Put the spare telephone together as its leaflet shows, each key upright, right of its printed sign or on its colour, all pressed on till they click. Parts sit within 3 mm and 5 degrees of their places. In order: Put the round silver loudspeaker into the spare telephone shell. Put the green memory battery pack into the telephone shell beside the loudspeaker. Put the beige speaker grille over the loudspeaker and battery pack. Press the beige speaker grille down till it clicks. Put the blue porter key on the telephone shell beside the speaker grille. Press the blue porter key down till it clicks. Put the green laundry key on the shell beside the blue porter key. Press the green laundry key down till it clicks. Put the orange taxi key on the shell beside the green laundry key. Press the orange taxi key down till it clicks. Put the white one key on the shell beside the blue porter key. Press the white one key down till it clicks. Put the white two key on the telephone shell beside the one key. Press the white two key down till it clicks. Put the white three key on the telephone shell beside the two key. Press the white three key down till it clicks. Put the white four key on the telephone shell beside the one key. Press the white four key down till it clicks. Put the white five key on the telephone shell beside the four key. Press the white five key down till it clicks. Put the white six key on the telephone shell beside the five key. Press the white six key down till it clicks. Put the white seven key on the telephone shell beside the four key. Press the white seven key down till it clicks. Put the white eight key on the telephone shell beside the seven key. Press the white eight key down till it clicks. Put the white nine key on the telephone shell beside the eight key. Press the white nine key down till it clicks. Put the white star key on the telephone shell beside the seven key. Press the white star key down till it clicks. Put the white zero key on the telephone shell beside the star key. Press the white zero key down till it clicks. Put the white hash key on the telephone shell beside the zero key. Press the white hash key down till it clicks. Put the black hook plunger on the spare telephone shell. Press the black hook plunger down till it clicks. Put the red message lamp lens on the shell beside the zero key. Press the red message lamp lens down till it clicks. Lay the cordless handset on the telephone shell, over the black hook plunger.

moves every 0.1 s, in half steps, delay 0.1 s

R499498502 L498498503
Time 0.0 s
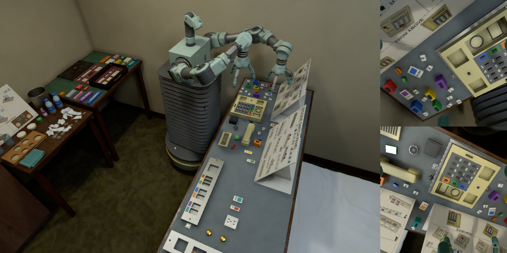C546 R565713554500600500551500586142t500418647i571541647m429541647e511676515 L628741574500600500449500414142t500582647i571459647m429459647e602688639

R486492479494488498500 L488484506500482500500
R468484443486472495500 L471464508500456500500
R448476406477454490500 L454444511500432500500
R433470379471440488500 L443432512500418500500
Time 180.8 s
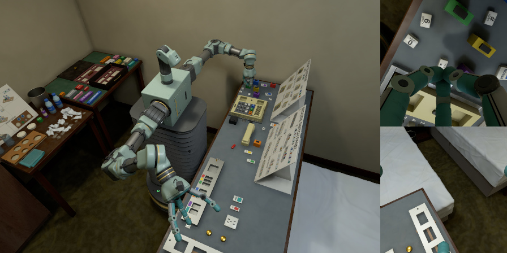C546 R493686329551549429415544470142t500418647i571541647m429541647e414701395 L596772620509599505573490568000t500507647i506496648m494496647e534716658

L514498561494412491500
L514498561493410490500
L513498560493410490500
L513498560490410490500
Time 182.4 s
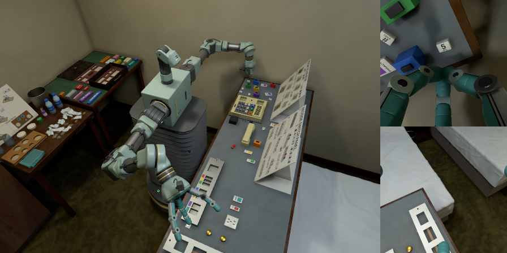C546 R494686329551549429415544470142t500418647i571541647m429541647e414701395 L605777658517598510407513535000t500507647i507496647m494496647e526717662

hold
hold
hold
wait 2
Lt500497498
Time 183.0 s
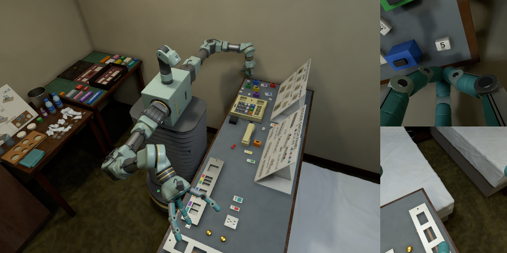C546 R494686329551549429415544470142t500418647i571541647m429541647e414701395 L606779659518598511405514526000t500507647i507496647m494496647e526717662

L496496499
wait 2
L498498499t500496498
hold
Lm505502497
hold
L497510500
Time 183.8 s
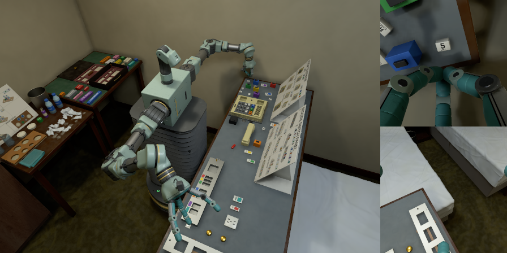C546 R494686329551549429415544470142t500418647i571541647m429541647e414701395 L606778659518598511405514526000t500507647i507496647m494496647e525717662

L498534499
L498550499
L498550499498500499500
L497536500
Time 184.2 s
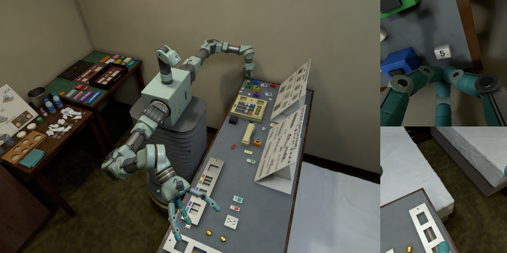C546 R494686329551549429415544470142t500418647i571541647m429541647e414701395 L606785659518598511405514526000t500507647i506496647m494496647e526718662

L497522500
L495510496
L491504488
L487502480t500493497i491505495m509505495
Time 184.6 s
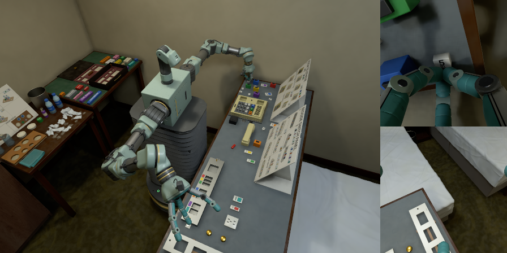C546 R493686329551549429415544470142t500418647i571541647m429541647e414701395 L605788658518598510405515526000t500506646i506495647m493495647e526718662

L485502476t500492496i489507493m512507493
L488500479t500492496
L491496486
L495488494t500492496
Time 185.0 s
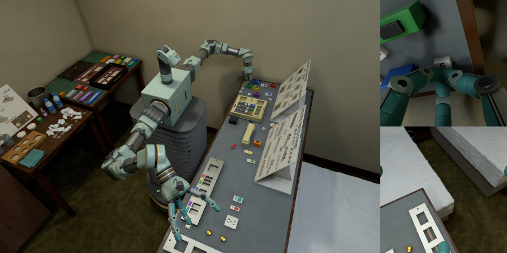C546 R493686329551549429415544470142t500418647i571541647m429541647e414701395 L604788655518598510405515526000t500506646i506496647m494496647e525718662

L497476498m512507493
L498472499t500492496i489507494m511507494
Lt500491496m512508493
Li488507493
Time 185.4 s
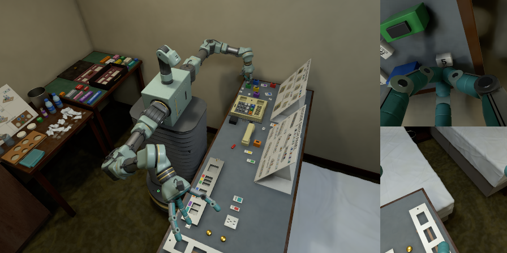C546 R494686329551549429415544470142t500418647i571541647m429541647e414701395 L604785654518598510405515526000t500506647i506496647m494496647e525717663

hold
L499496502
hold
L499496502499498502500t500494497i492505495m508505495
L499496502493488510500t500500498i498502497m503502497
L500494500487476518500t500511499i508496499m492496499
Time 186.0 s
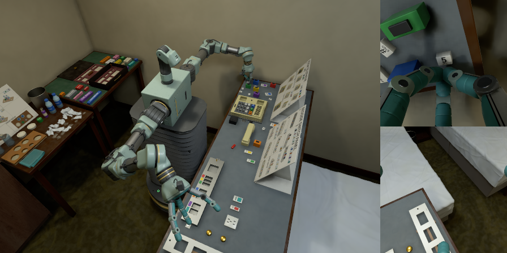C546 R494686329551549429415544470142t500418647i571541647m429541647e414701395 L603784654517598510404515525000t500506647i506496647m494496647e525717662

L501494498481466526500t500517499i514492499m486492499
L501494498480464527500t500515500i514491500m486491500
L501496498486474519500i509494501
L500496500492486511500m496497501
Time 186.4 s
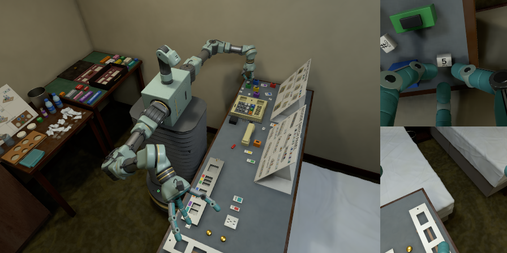C546 R494686329551549429415544470142t500418647i571541647m429541647e414701395 L603784654503600502400503507027t500523646i518489646m482489646e532717658

Li501500500m499500500
L497496500
hold
hold
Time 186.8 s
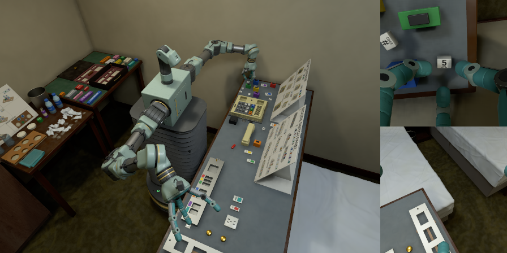C546 R493685329551549429415544470142t500418647i571541647m429541647e414701395 L603784654500600499400500503031t500524646i520488646m479488646e533717658

L499516504
L501532506503500500500
L500540507
L499534504
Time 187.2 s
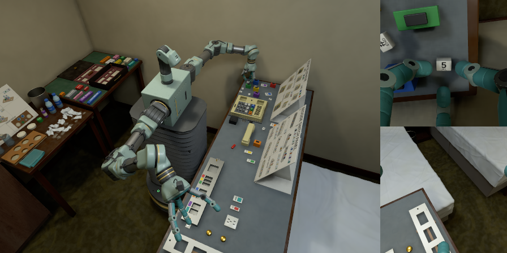C546 R494686329551549429415544470142t500418647i571541647m429541647e414701395 L604788654500600500400500503031t500524646i520488646m479488646e534718657

L498522503500500500500
L497512500
hold
L498502499
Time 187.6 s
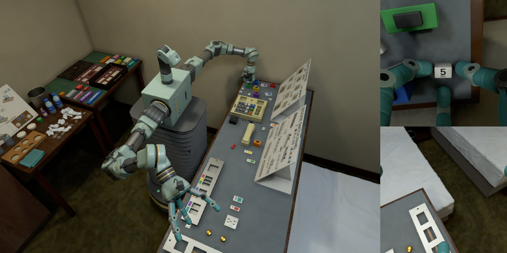C546 R494686329551549429415544470142t500418647i571541647m429541647e414701395 L604791655500600500400500503031t500524646i520488646m479488646e535718657

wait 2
Lt500497500i497501500m503502500
Lt500489500i491505500m510505500
Lt500489500i490505500m510505500
Lt500494500i495503500m505503500
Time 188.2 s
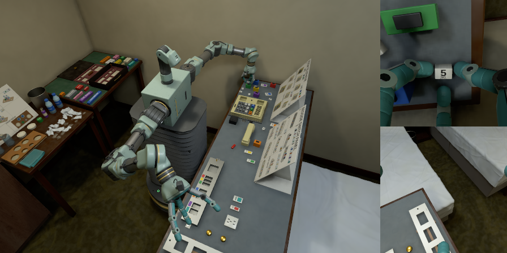C546 R493686329551549429415544470142t500418647i571541647m429541647e414701395 L604791655500600500400500503021t500518647i517490647m484491647e535718657

Lt500499498i497503497m501501498
Lt500496496i494506495m503502496
Lt500495496i493507495m505503496
Lt500492497i492507496m506503497
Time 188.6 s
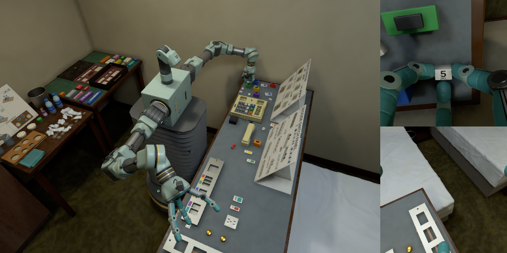C546 R493686329551549429415544470142t500418647i571541647m429541647e414701395 L604791654500600500400500503017t500518646i515490646m488493645e535719657

hold
Li493508496
hold
hold
